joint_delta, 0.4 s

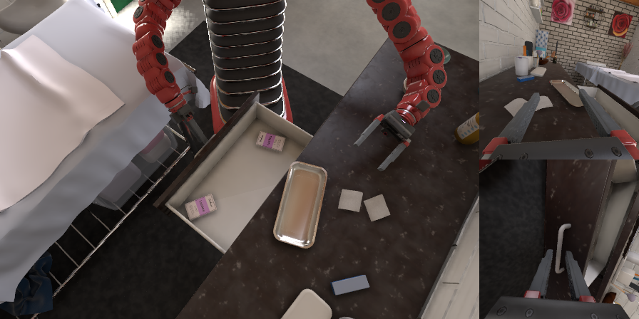R joints 24 -5 31 29 -90 18 -146, 454 -228 83, 57 40 -72, 51 51 69, 26. L joints 84 17 -23 0 60 -27 78, 657 250 243, 61 -79 -7, -75 -61 25, 80. Torso joints 607. Camera 918 -109 941, -39 0 -92, 12 99 -5

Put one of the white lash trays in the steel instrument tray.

R620512472522473541505500 L499499500501498500502500
